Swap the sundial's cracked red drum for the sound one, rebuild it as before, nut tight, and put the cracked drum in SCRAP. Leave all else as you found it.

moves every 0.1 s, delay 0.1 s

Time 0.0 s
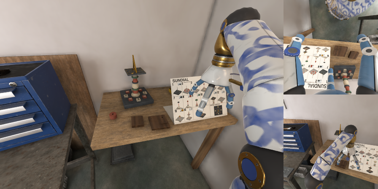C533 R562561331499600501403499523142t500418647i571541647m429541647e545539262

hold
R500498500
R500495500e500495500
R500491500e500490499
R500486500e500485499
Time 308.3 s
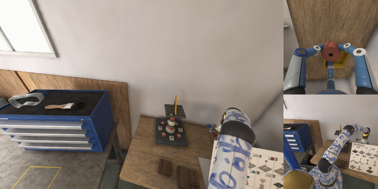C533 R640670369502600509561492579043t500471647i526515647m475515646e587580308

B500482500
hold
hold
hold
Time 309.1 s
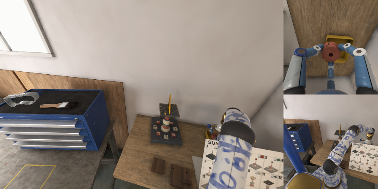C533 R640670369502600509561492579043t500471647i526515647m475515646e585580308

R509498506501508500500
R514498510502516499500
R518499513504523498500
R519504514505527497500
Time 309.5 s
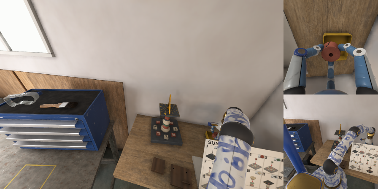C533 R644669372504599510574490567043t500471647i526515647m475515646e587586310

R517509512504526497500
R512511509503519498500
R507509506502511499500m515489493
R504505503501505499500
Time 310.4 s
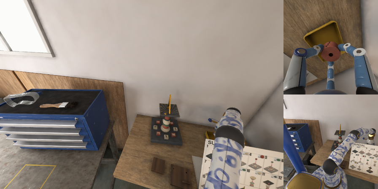C533 R652674377511599513592485537043t500471647i526515647m475514646e588593313

R502515495501500502500
R502523496501500502500
R501525499
R500521499
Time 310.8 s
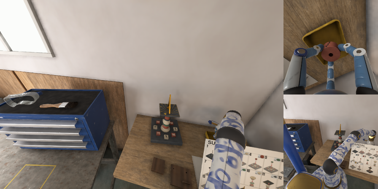C533 R652681376509599514592486537043t500471647i526515647m475514646e590597313

R500513500t500511496i486491494m512492495
R500505500t500504499i495497499m504497499
R500501500t500499500i501500500m499500500
Rt500499500i501501500m499501500
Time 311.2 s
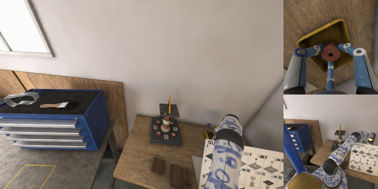C533 R652686376509599514592486536044t500470647i526515647m474515646e591598313

Rt500498500i502501500m499501500
Rt500498500i502501500m498501500
Rt500494500i504502500m495503500
Rt500494500i505503500m494503500
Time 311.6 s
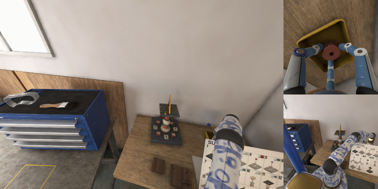C533 R652686376509599514592486536049t500468647i529517647m472516647e591598313

Rm496503500
Ri502501499
hold
hold
hold
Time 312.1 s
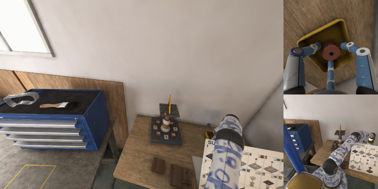C533 R652686376509599514592486536060t500462647i533519646m467519647e591598313

hold
R500495500
R500488500
R500478499
R499469499t500498499i502501500m498501500
R497460496t500492499i507504500m493504500
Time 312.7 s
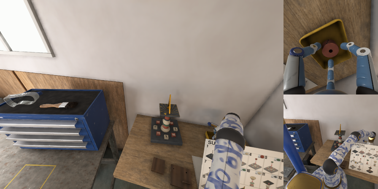C533 R652680376509599514592486537060t500462647i533519646m467519647e590594312

R494455493t500487500i512506500m488507500
R491451489t500483500i515508500m485508500
R488452486t500487500i512507500m488507500
R487455484
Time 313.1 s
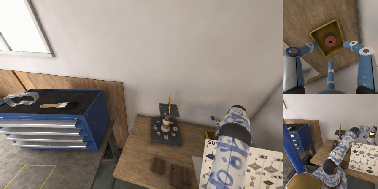C533 R650660372510598515592486537088t500447647i545526647m455526647e585579308

R487459485
R490470489
R494481493
R497492496
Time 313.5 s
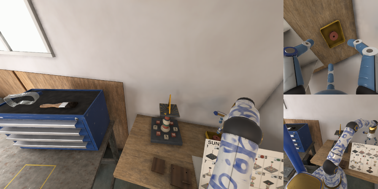C533 R645645367510598515592486537099t500442646i550529646m450529647e580569303

hold
hold
hold
hold
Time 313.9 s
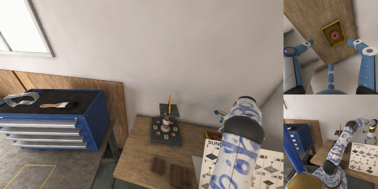C533 R644644366509599514592486537099t500442646i550529646m450529647e579569302

hold
hold
hold
hold
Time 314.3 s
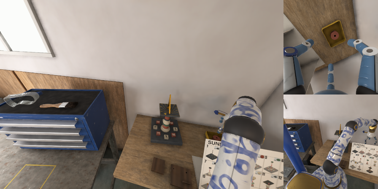C533 R644644366509599514592486537099t500442646i550529646m450529647e579569302

hold
hold
hold
hold
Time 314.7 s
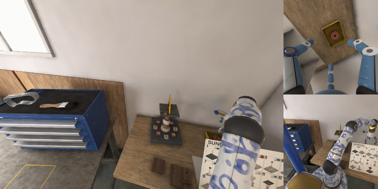C533 R644644366509599514592486537099t500442646i550529646m450529647e579569302

done
